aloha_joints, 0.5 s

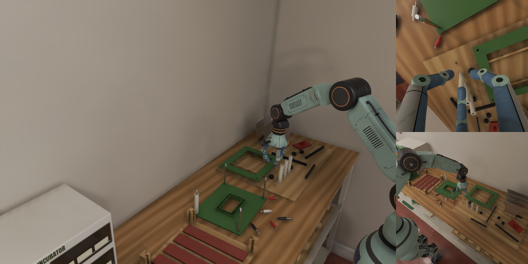R joints 23 41 81 3 53 27, 541 -230 967, 2 0 -100, 61 -79 1, 36, tips 0 -26 146, 22 13 147, -23 13 147. Torso joints 311. Base. Camera 68 1031 1739, 53 -73 -44, -80 -60 2
[0.404, 0.716, 1.410, 0.056, 0.920, 0.475, 0.25, 0.000, -0.026, 0.146, 0.022, 0.013, 0.147, -0.023, 0.013, 0.147, 0.311, 0.000, 0.000, 0.000]

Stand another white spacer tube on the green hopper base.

[0.499, 0.741, 1.387, 0.050, 0.928, 0.531, 0.25, 0.000, -0.027, 0.147, 0.022, 0.013, 0.147, -0.023, 0.012, 0.147, 0.311, 0.000, 0.000, 0.000]
